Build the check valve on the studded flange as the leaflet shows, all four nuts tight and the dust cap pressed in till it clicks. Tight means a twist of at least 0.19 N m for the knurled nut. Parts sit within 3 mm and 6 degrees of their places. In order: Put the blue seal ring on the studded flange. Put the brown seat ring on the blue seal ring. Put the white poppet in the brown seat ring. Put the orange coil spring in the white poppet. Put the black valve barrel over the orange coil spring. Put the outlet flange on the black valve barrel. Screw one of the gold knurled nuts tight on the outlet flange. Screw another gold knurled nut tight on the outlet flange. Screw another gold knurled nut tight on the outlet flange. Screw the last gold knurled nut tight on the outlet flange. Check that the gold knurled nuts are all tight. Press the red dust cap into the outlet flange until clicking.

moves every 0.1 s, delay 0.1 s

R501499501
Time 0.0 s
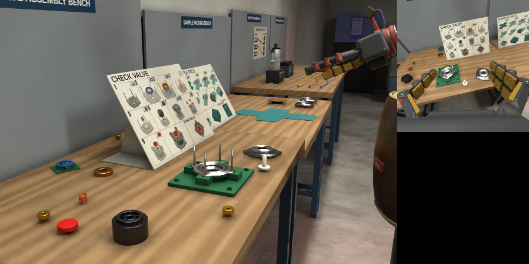C515 R573530494422544544553510584132e675414498

B503501500
B509502500
B518504500
B527506500
B534509499
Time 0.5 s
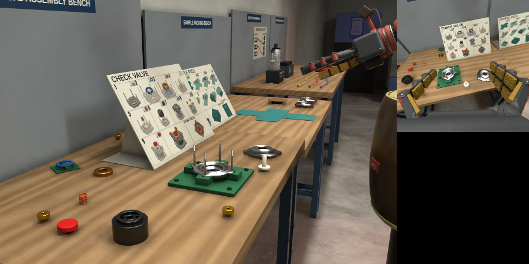C515 R567529493421543544553510584132e668414497

B540510499
B544511499
B546511500
B546511500
B543510499
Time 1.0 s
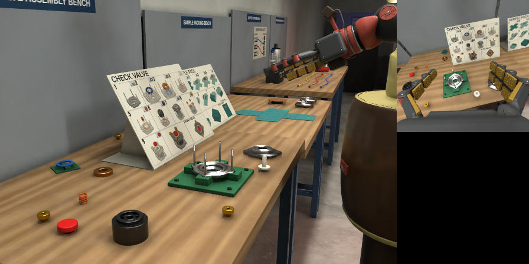C515 R541530489422544545553510584132e645414493

B539509499
B533508500
B525506500
B516504500
hold
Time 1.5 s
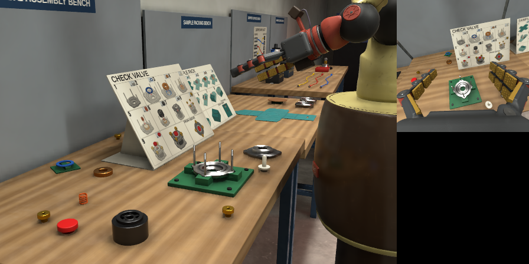C515 R527530487422544545553510584132e630414491

hold
hold
R490499498497502499500
R476500494495504498500
R462499489495505496500
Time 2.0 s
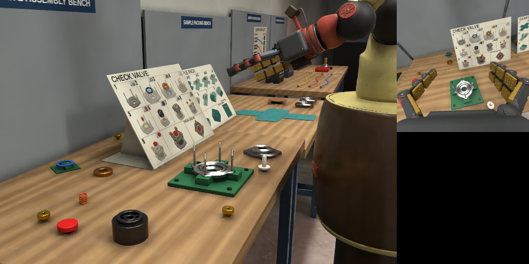C515 R523530486424546545556512582132e626413488

R454499486495506493500
R447499484496506492500
R443500485496506492500
R441501488496505493500
R440502493496505494485
